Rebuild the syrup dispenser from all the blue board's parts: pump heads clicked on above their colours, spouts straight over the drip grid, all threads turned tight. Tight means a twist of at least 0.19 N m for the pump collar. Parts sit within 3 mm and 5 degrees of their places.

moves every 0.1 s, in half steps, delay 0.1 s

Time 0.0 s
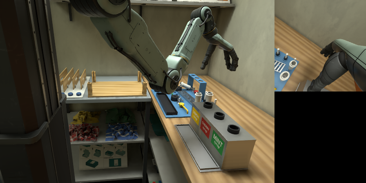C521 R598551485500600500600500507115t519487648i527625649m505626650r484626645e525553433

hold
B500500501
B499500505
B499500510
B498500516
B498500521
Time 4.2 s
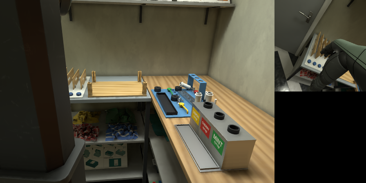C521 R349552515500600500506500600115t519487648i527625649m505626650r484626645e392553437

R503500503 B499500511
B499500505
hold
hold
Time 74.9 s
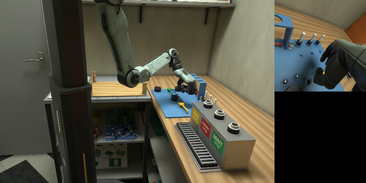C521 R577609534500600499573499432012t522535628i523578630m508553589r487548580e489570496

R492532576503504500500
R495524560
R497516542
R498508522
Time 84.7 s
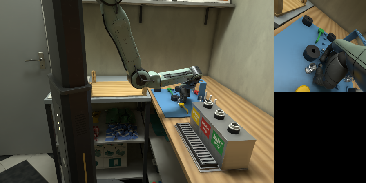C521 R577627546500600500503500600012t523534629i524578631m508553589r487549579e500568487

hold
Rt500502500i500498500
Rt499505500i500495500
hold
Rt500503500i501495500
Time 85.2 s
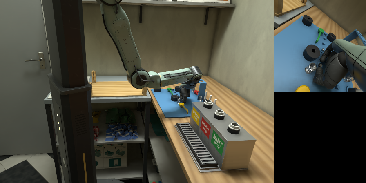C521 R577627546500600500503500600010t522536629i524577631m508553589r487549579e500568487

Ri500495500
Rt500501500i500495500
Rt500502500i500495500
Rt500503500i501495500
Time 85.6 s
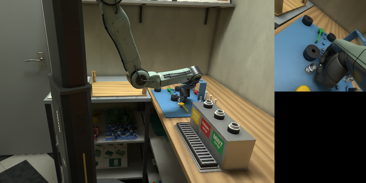C521 R577627546500600500503500600003t522539629i524571631m508553589r487549579e500568487

Rt500504500i500499500
Rt500504500
Rt500500499i500498499
Rt501502498i501495498m500500499r500500499
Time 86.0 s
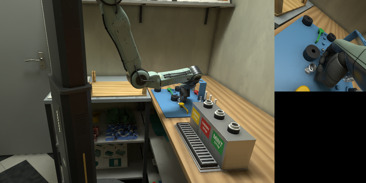C521 R577626546500600500503500600000t522542629i524569631m508553589r487549579e500568487

Rt501504497i502493496m500500496r500500496
Ri502492496
R500498500t500506498m500500496r500500496
R498486499m500500496r500500497
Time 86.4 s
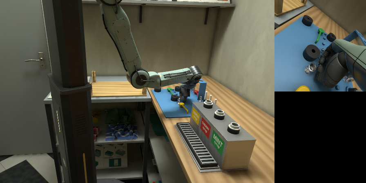C521 R577627546500600500503500600000t522542629i525568631m508553586r487549576e500568487

R499470494r500500497
R504458480500502500500t501506497i500493497m500500496r500501497
R505452460500506500500m500500496r500501497
R507448438500510500500
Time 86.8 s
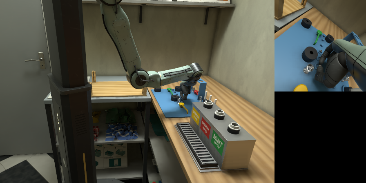C521 R578621544500600500504500600000t522541629i525568631m508553582r487549573e500569486

R508446421500516503500m500500497r500501497
R510448412500520503500m500501497r500501497
R509452410499522502500
R511454408497524500500r500501498
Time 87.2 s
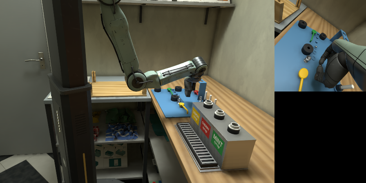C521 R579609527500600501515499599000t522541629i524568631m508553577r487550569e497570481

R510456405499524502500
R510458405499526502500
R510460405499528502500
R512462404499528502500
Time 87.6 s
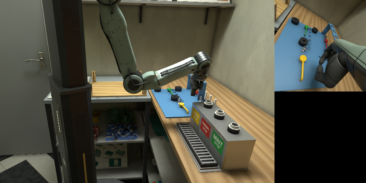C521 R581599507500600501534499594001t522541629i524568631m508554576r487551567e495571476

R510464402499528502500
R510464402497528500500
R510466402497528500500
R511468401499528502500
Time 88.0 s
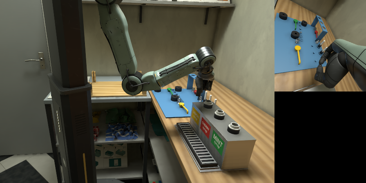C521 R584591485500600501553499585001t522541629i524568632m508554576r487551567e495571470

R513470399499526502500
R513472399497526500500
R511476398497526500500
R511482398499524502500
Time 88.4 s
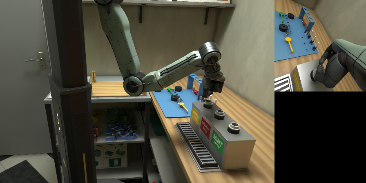C521 R586584463500600501569499572001t522541629i524568632m508554576r487551567e498569464

R511490401499520502500
R512502409497518500500
R508514424497516500500
R505526450497510500500
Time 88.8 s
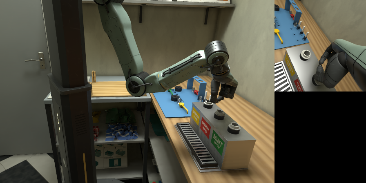C521 R588582442500600501580500560001t522541629i524568632m508554576r487551567e502566456

R502530476498506499500
R501520493498504499500
hold
R500500500
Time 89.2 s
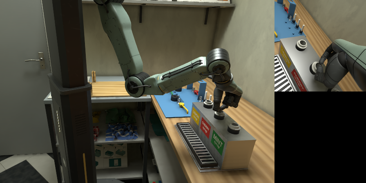C521 R589587434500600501583500555001t522541629i524568632m508554576r487551567e501566454

hold
Rt500505497i501495497
Rt500502499i500498499
R500498500t500499500i500501500
R500496500
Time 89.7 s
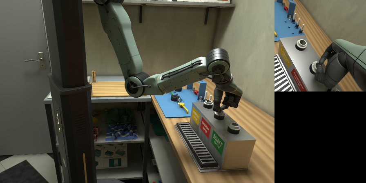C521 R589587434500600500584500555001t522541629i524568631m508554576r487551567e501567454

Rt500498500i500501500
R500498500t500497500i499505500m500499504r500499504
R500494503t500494500i499508499m500499508r500497507
R497480516t500493500i499509499m500498509r500498509
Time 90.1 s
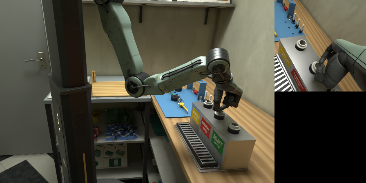C521 R589587434500600500584500555003t522539629i524569632m508553577r487551568e501566454

R495470535500502500500t500496500m500500507r500498507
R492480566500504500500t500499500m500500506r500500505
R491496590502506501500r500500503
R489510602502510501500r500500502
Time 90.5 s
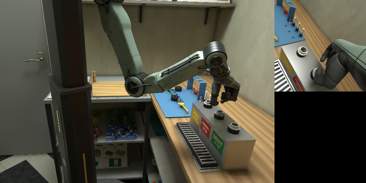C521 R588582442500600500584500554012t522534629i523578631m508552587r487548577e500568458

R488516604500510500500
R487522601500510500500r500500501
R489524599500512500500
R489528599501512498500
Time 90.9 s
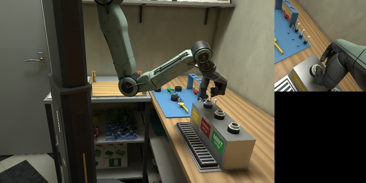C521 R586585465499600500588501547012t522534629i523579631m508552589r487548579e491572468

R489528602501514498500
R487530601501514498500
R489530599501512498500
R489532599501514498500
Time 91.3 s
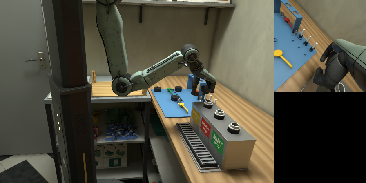C521 R583592487499600500593501537012t522534629i523579631m508552589r487548580e481574475

R489534599501514498500
R490534598501514498500
R490534598501514498500
R489534599503514500500
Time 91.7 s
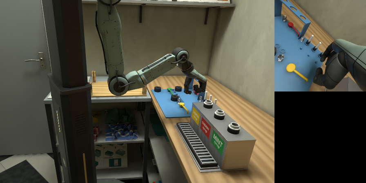C521 R581599509500600499596500527012t522534629i523579631m508552589r487548580e476574478

R489534599502512501500
R488534596500512500500
R490534598501512498500
R490536598501510498500
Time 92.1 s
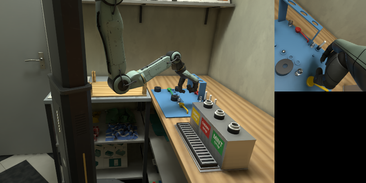C521 R578607531500600499599501517012t522534629i523579631m508552589r487548580e478574482

R488536596501510498500
R490532588503508500500
R492528576502506501500
R492522558502506501500
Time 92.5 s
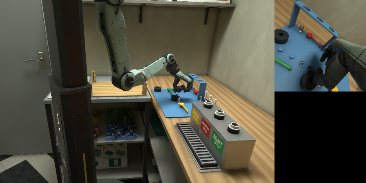C521 R576615553500600499600500509012t522534629i523579631m508552589r487548580e482573489

R494514542
R498508522
hold
hold
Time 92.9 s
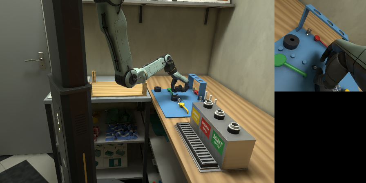C521 R574618562500600500600500506012t522534629i523579631m508552589r487548580e485571495

hold
R500520500
R502540501
R501540498
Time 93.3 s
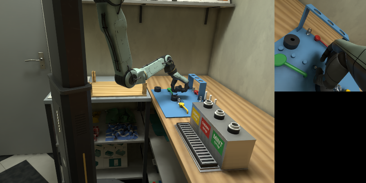C521 R575620562500600500600500506012t522534629i523579631m508552589r487548580e485571494

R501526498501502498500
R500514500
hold
hold
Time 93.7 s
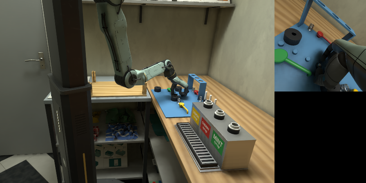C521 R575627562500600500600500505012t522534629i523579631m508552589r487548580e485571494

hold
Rt500503500i500496500
Rt500505500i501495500
Ri501495500
Ri501495500
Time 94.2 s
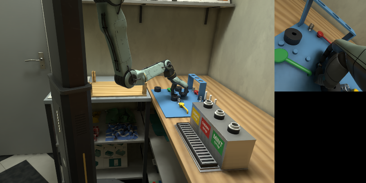C521 R575627562500600500600500505008t522536629i523576631m508552589r487548580e485571494

Ri500495500
Rt500501500i500495500
Rt500502500i500495500
Rt500503500i501495500
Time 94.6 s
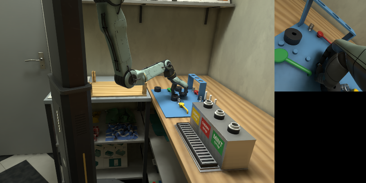C521 R575627562500600500600500505003t522539629i524570631m508552589r487548580e485571494

Rt500504500i500499500
Rt500501499
Rt500502498i500497498r500500499
Rt501503498i501495497m500500497r500500497
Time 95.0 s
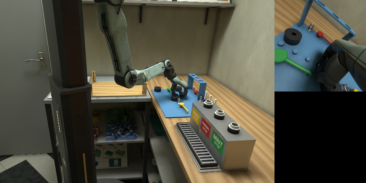C521 R575626562500600501600500505000t522542629i524568631m508552589r487548580e485571494

R500492500m500500496r500500496
R498476499i501494498
R500458490t500505498i501494498m500500496r500500497
R503444474i501494497m500500496r500500497
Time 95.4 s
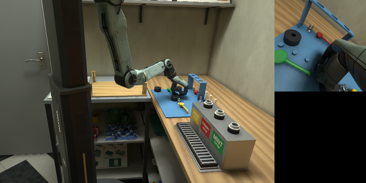C521 R575624562500600501600500505000t523541629i525567631m508552586r487549576e485571494

R505438450t500507497i501493497m500500496r500500497
R508438427t501507497m500500496r500501497
R510442412m500500496r500501497
R510448405
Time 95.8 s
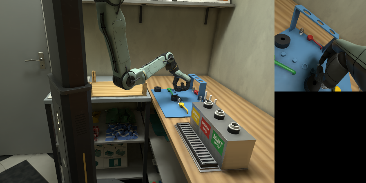C521 R576611552501600501600499505000t522541629i524567632m508552581r487549573e483573489

R511454401m500501497r500501497
R513458399
R511462398497500500500
R511464398m500501499r500501498
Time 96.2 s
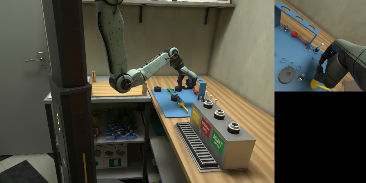C521 R578601533500600501600500505000t522541629i524567632m508553577r487550570e479574482

R512468396
R512468396
R512470396
R512472396
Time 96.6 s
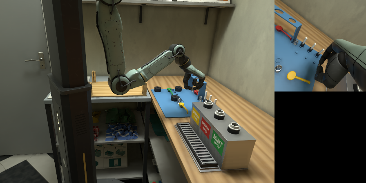C521 R581593507500600501600500506001t522541629i524567632m508554576r487551567e477574479

R511474395
R512476394
R512478394
R512478394
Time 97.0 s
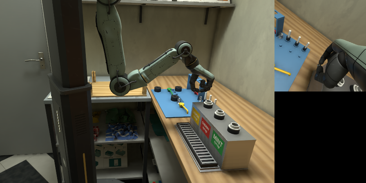C521 R583587484500600501600499506001t522541629i524567632m508554576r487551567e479574476

R512480394
R512482394
R512484394499498502500
R512486394
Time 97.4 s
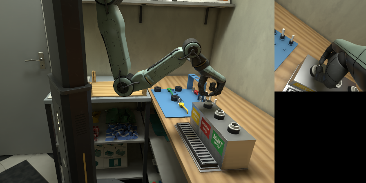C521 R586582460501600501600499506001t522541629i524567632m508554576r487551567e486573471

R512488394
R511492392
R511496392
R511500392
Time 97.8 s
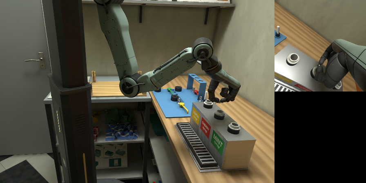C521 R589580436500600501600500507001t522541629i524567632m508554576r487551567e495570461

R511508398
R511518408
R507526431
R505532460
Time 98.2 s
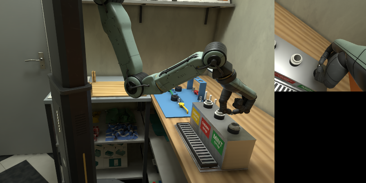C521 R591582413500600501600500507001t522541629i524567632m508554576r487551567e501566450

R501526483
R500512497
Rt501506497i501494496r500501500
Rt501504498i501496497
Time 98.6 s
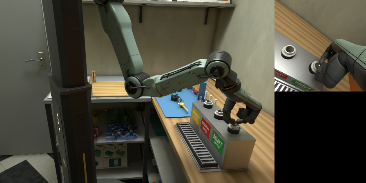C521 R592587407500600501600500507001t522541629i524567632m508554576r487551567e501565449

Rm500499502r500500502
Rt500502499i500498499m500500501r500499501
R500498500t499500500i500500501m500500499r500499500
Rt500499500m500501499r500500499
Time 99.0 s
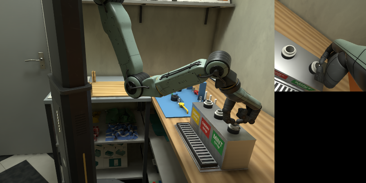C521 R592587407500600500600500507000t523541629i525567631m508554577r487551568e501565449

R500496500i500501500
Rt500497500i499505499m500499504r500499503
R500498500t500494500i499509499m500498508r500497507
R500492500t500491501i499511499m500498509r500498509
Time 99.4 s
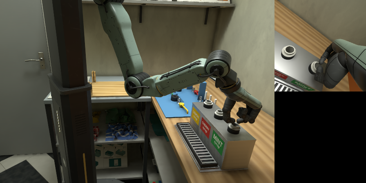C521 R592586407500600500600500507002t522540629i524568632m508554577r487551568e501565449

R500482500t500492500i499509500m500499508r500498507
R500476500t500496500i499505500m500500506r500500505
R499478502t500500499r500500503
R500484500
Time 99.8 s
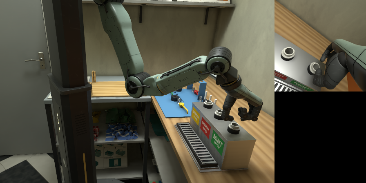C521 R592583407500600500600500507016t522531629i523580631m508552587r487548577e502564448

Rr500500501
Rr500500501
hold
hold
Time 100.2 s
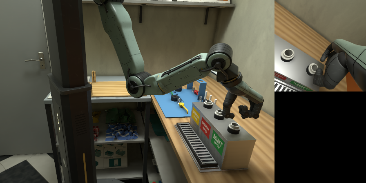C521 R592581407500600500600500507015t522532629i523580631m508552589r487548580e502564447

Rt500500502i500501502
Rt501493509i498510511
Rt501479519i497527519
Rt500467518i497536515
Rt498465510i499530506
Rt498476502
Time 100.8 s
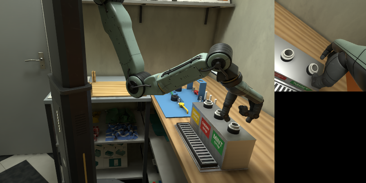C521 R592581407500600500600500507047t523513647i520607650m508552589r487549580e502564447

Rt497488499i500508499
Rt498494499
hold
hold
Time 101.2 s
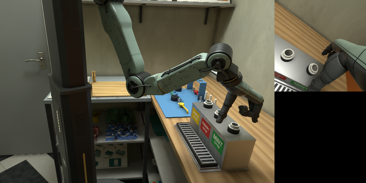C521 R592581407500600500600500507081t520489648i519625649m508552589r487549580e502564447

R499488523t500504501i500497501
R499478548501502498500t500509501i500494501
R499482574506506499500t500512501i500491501
R498492594510510500500t500512500i500490500
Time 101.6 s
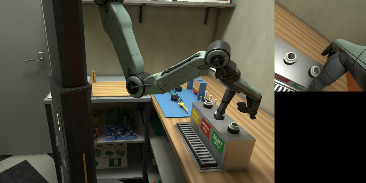C521 R592579412501600500600499506076t520491648i519621650m508552589r487549580e502565450

R497498601512514502500t500511500i500490500
R497502601513514500500t500510500i500490500
R497504601514514499500t500511500i500489500
R497504601517516498500t500511500i500489500
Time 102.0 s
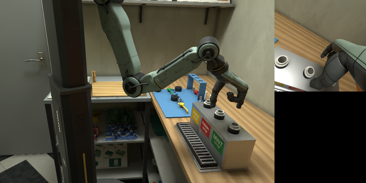C521 R591578434501600508600500496055t520505649i520607650m508552589r487549580e497569459

R497506601517518498500t500511500i500489500
R497508601517518498500t500510500i500489500
R496510600518518497500t500509500i500489500
R496512600519518495500t500509500i500495500
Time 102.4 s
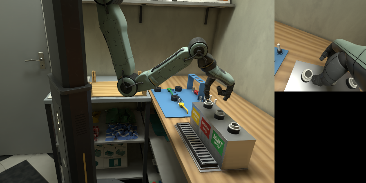C521 R591579457504598520598500483035t520518649i520594650m508552589r487549580e490572468

R496512600518518494500t500508500i500494500
R496512600518520494500t500503500i500496500
R496512600518520494500t500499500i500499500
R496514603519520492500t500504499i500493499m500500499r500500499
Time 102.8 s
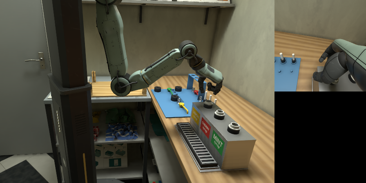C521 R590582480511594532595499468022t519528649i520586650m508552589r487549580e480574474

R494514601519520492500t500501500i500498500m500500501r500499500
R494514601518520491500t500502499i500496499r500500499
R494514601518520491500t500499500i500502500r500500501
R494518601518520491500
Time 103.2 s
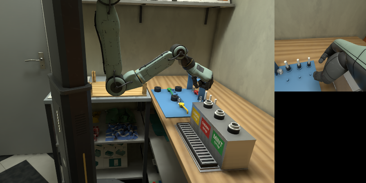C521 R590584503523588541588499453019t520529648i520582650m508552589r487548579e472574477

R494518601517520488500t500500501
R494516601517520488500
R494516601516518490500
R496518603513518490500
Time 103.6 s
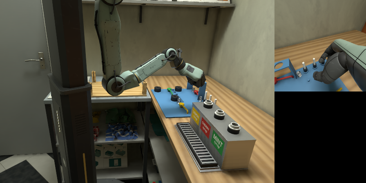C521 R589588526536581547580499440021t519528649i520584650m508552590r487548580e471575477

R496520603513518490500
R496520603513516490500
R496520603512514489500
R494522601510514490500
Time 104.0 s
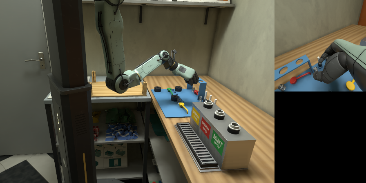C521 R588592549549573548570499429020t519529649i520584650m508552590r487548580e476574484

R494524599509514492500
R499524592508512494500
R507530573507506495500
R517536552503504497500
